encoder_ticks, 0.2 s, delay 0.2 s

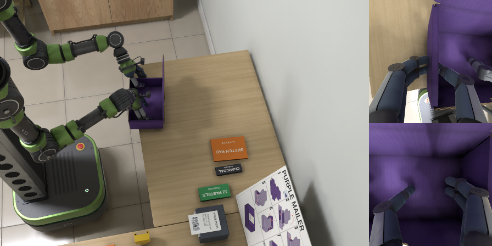R joints -21 -1 99 25 -62 102, 530 -40 803, 42 -11 -90, -10 -99 7, 60, tips 0 -40 145, 12 38 147, -12 37 147. L joints 1 0 96 53 -84 63, 544 109 814, 46 -23 -86, -27 -96 12, 4, tips 0 11 142, 12 -10 144, -12 -10 144. Torso joints 636. Base. Camera 432 -985 2434, 13 46 -88, 97 -24 2
1807,2032,3172,2336,1338,3210,60,0,-40,145,12,38,147,-12,37,147,2061,2043,3137,2655,1094,2763,4,0,11,142,12,-10,144,-12,-10,144,636,0,0,2048

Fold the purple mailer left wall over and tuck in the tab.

1839,2048,3222,2471,1283,3136,60,0,-38,146,12,38,147,-12,38,147,2053,2023,3159,2643,1123,2786,0,0,-9,131,12,7,136,-12,7,137,636,0,0,2048
